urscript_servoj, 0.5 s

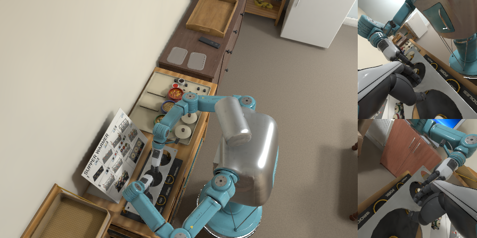R joints 98 -6 -74 78 84 -68 -9, 462 187 135, 0 0 -100, 0 100 0, 21, tips 16 29 124, 24 65 125, 7 65 125. L joints 84 73 -58 103 119 -84 -60, 464 312 136, 0 0 -100, 0 100 0, 21, tips 14 -29 124, 23 -65 126, 6 -65 126. Torso joints 163. Base. Camera 167 802 1579, 17 -54 -82, -94 -34 3
servoj([1.7072, -0.1027, -1.2993, 1.3664, 1.4723, -1.1805, -0.1500]) # right
rq_move(200) # right
set_thumb([0.016, 0.029, 0.124]) # right
set_index([0.024, 0.065, 0.125]) # right
set_middle([0.007, 0.065, 0.125]) # right
servoj([1.4728, 1.2666, -1.0183, 1.8025, 2.0725, -1.4662, -1.0399]) # left
rq_move(200) # left
set_thumb([0.014, -0.029, 0.124]) # left
set_index([0.023, -0.065, 0.126]) # left
set_middle([0.006, -0.065, 0.126]) # left
set_torso([0.163])
set_base([0.000, 0.000, 0.0000])

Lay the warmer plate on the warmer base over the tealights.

servoj([1.7590, -0.1108, -1.4190, 1.2065, 1.6199, -1.0699, -0.3032]) # right
rq_move(240) # right
set_thumb([0.017, 0.048, 0.118]) # right
set_index([0.023, 0.056, 0.122]) # right
set_middle([0.006, 0.056, 0.121]) # right
servoj([1.4672, 1.1609, -1.0441, 1.6626, 2.0169, -1.4664, -1.0863]) # left
rq_move(240) # left
set_thumb([0.016, -0.049, 0.118]) # left
set_index([0.023, -0.056, 0.123]) # left
set_middle([0.006, -0.054, 0.122]) # left
